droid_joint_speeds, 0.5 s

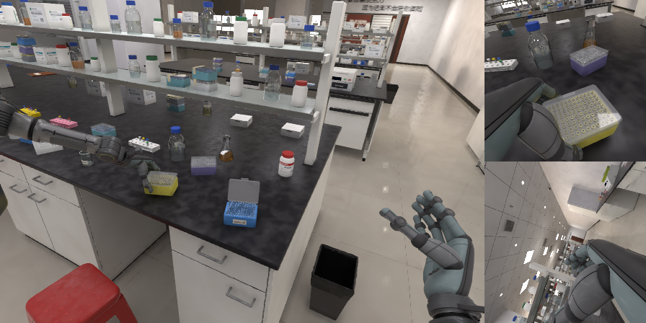R joints 52 7 34 126 -57 -6, 843 -15 365, -14 92 37, 99 16 0, 108, tips 18 -8 148, 25 118 149, 5 119 149, -15 119 145, -33 118 125. L joints -30 62 100 22 -38 98, 366 711 47, 34 -22 -91, -43 -90 6, 82, tips 17 -9 149, 25 -109 151, 5 -108 149, -15 -108 145, -33 -111 128. Torso joints 852. Camera 388 -292 669, 31 83 -47, 95 -32 4

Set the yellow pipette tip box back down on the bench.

[0.00, 0.00, 0.00, 0.00, 0.00, 0.00, 0.05, 0.000, 0.000, 0.000, 0.000, 0.000, 0.000, 0.000, 0.000, 0.000, 0.000, 0.000, 0.000, 0.000, 0.000, 0.000, 0.03, -0.05, -0.06, 0.00, 0.02, -0.06, 0.42, 0.000, 0.000, 0.000, 0.000, 0.000, 0.000, 0.000, 0.000, 0.000, 0.000, 0.000, 0.000, 0.000, 0.000, 0.000, 0.000]
